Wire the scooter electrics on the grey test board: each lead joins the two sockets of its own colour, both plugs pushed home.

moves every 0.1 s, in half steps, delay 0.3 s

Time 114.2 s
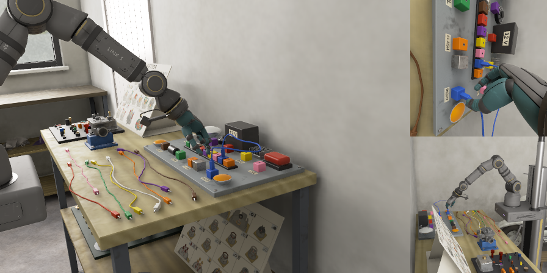C515 R497573486535579451551528581012t513522604i513557605m505536562e408482469

R484484503474470517500
R484484503474468517500e499504504
R484484501475468519500
R482486502475468519500
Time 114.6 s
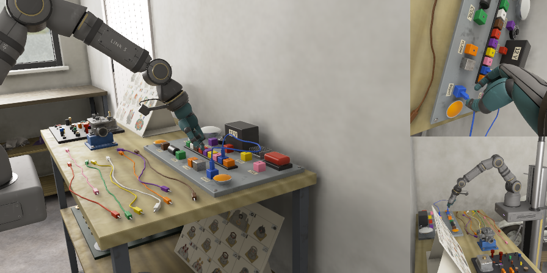C515 R494570487537575444530547583012t513522604i513557605m505536562e409481468

R481486500475470519500
R479488501475470519500
R478490499475468519500
R478492499474468517500
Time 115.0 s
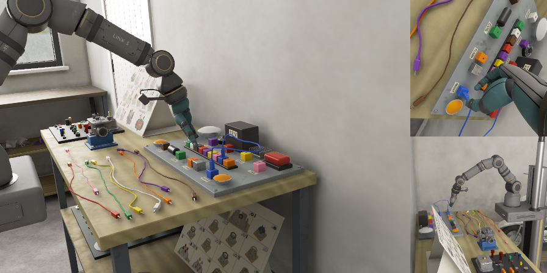C515 R491567487540570441506563578012t513522604i513557605m505536562e409482468

R478494499474468517500
R477494500475470519500
R476494498475470519500
R475496496475470519500
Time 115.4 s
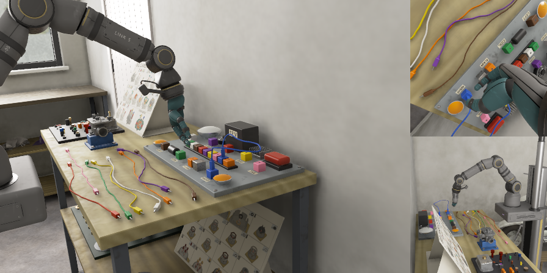C515 R487565487545564438483574565012t513522604i513557605m505536562e409482469

R475498496475468519500
R476500498475468519500
R476502498475468519500
R475504496475470519500
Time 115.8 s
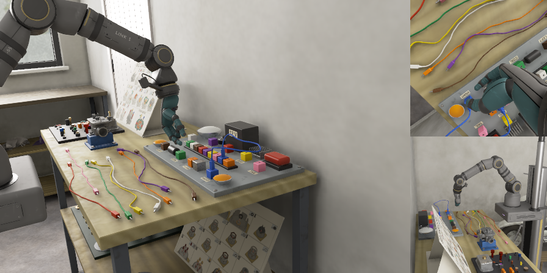C515 R482564486550560438462580546012t513522604i513557605m505536562e409483471

R475506496476470521500
R475508496474470522500
R477508495474470522500
R477510495473472520500
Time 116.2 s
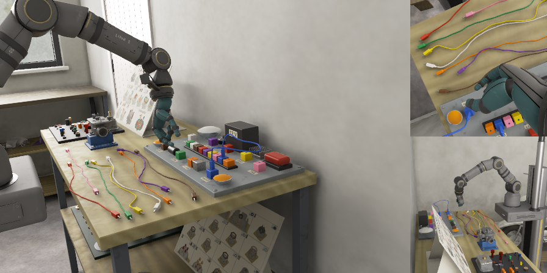C515 R478565486556557439444580523012t513522604i513557605m505536562e409484473

R477512495476472521500
R477514495476472521500
R479516495474472522500
R481516494474472522500
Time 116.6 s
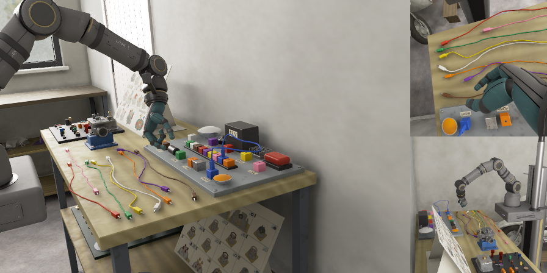C515 R473567485560554441432573497012t513522604i513557605m505536562e409487476

R482518496474472522500
R482520496474472522500
R483522495472474523500
R485522495472474523500
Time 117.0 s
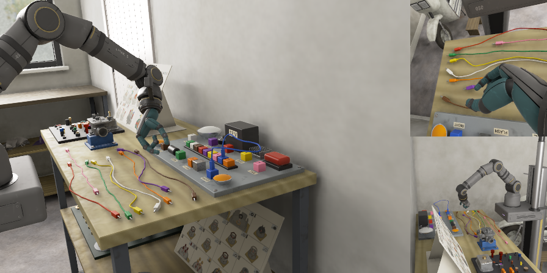C515 R469570484563553443425560473012t513522604i513557605m505536562e409489479

R487524494472476524500
R487524494471476525500
R490526495470476523500
R490526497470476523500
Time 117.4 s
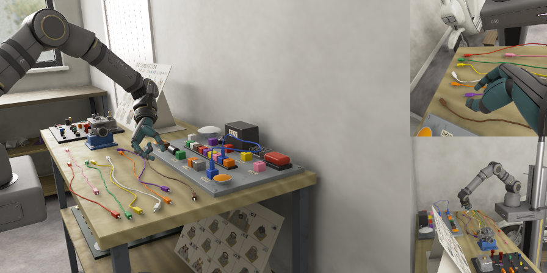C515 R466574484565552445424541450012t513522604i513557605m505536562e410494483

R492528496470478523500
R496528495472482523500
R500528494475484519500e502542525
R501526496480488515500
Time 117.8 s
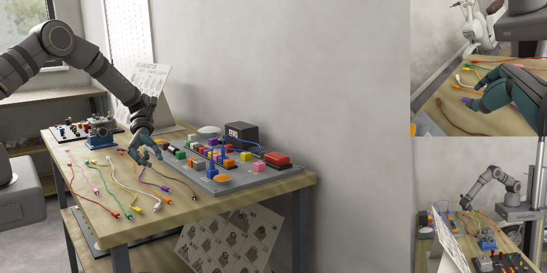C515 R464579483565551444428518432012t513522604i513557605m505536562e411501488

R501522496486492509500
R503516497
R503508497
hold
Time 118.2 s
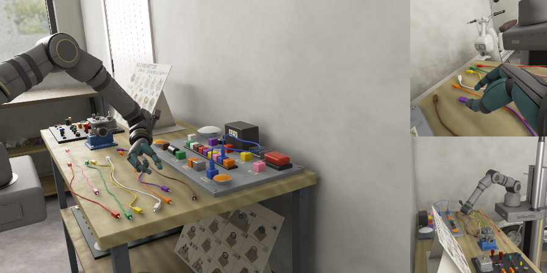C515 R464584482565550442433500425012t513522604i513557605m505536562e411508491

hold
R507504489503502501500
R514508480503504501500
R524518466500508500500
R530524458500512500500
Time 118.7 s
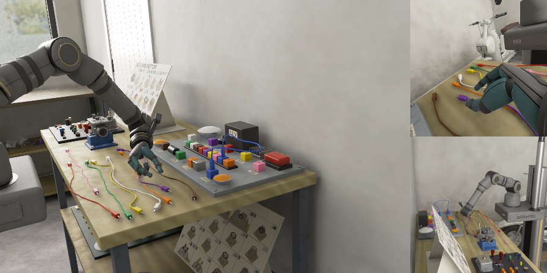C515 R465585482565550442434500425012t513522604i513557605m505536562e412509491

R527530463500510500500
R517530475500508500500
R507522489
R502514495
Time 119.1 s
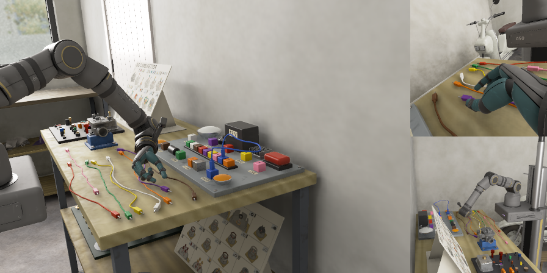C515 R469589476561550439429500429012t513522604i513557605m505536562e416513490

hold
Rt499500500
Rt499503500i500498500
Rt499508498i500494499m500500498
